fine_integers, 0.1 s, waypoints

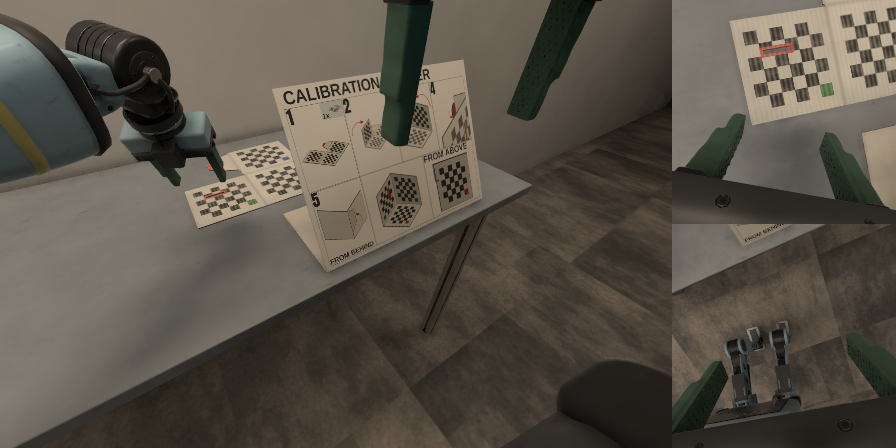R 383 -201 309, 0 0 -100, 0 -100 0, 110. L 726 26 120, 37 -11 -92, -26 -97 1, 70. Base. Camera 233 -33 376, 70 -30 -65, -39 -92 0
38258,-20070,30852,31410,1,5,11000,72561,2618,12031,29917,-3912,5983,7000,0,0,0

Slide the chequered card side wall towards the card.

38261,-20082,30846,31417,0,-1,11000,77096,1349,5124,29115,-5021,7849,7000,-1,0,0
